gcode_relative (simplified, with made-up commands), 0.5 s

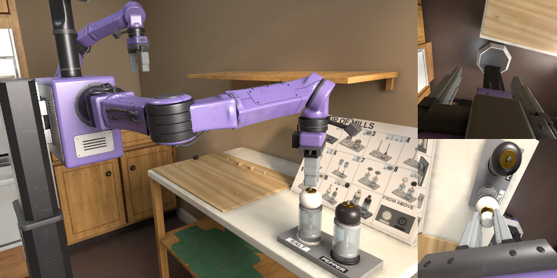R 418 -626 182, 0 0 -100, -89 -46 0, 25. L 351 150 456, 0 0 -100, 0 -100 0, 94. Base. Camera -198 -1058 475, 57 79 -24, 80 -60 -5

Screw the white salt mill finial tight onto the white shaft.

T1 G91 G1 X0.0 Y-0.2 Z-1.4 A0.0 B0.0 C0.0 S11.7
